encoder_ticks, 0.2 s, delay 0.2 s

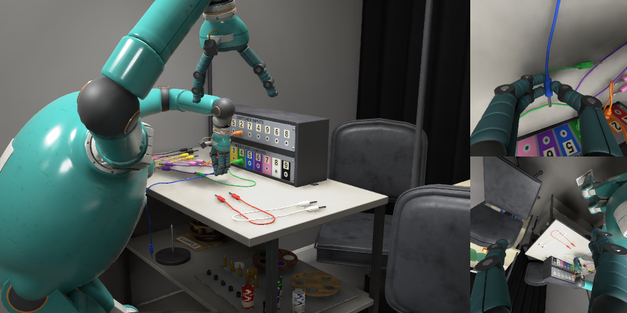R joints 108 128 -29 103 139 -115 -116, 280 -402 392, 25 25 -94, -83 55 -7, 126, tips 0 -75 146, 12 74 147, -12 74 147. L joints 97 79 -65 120 86 -104 -15, 448 299 45, -2 30 -95, -19 93 30, 7, tips 0 11 145, 12 -13 146, -12 -12 146. Torso joints 367. Base. Camera -17 -1315 490, 30 92 -23, 95 -31 0
3279,3509,1716,3218,3629,739,726,126,0,-75,146,12,74,147,-12,74,147,3155,2943,1310,3413,3023,868,1879,7,0,11,145,12,-13,146,-12,-12,146,367,0,0,2048

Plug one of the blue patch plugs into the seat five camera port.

3279,3509,1716,3218,3629,739,726,126,0,-75,146,12,74,147,-12,74,147,3153,2944,1310,3350,3006,875,1815,0,0,-9,135,12,3,139,-12,6,138,367,0,0,2048
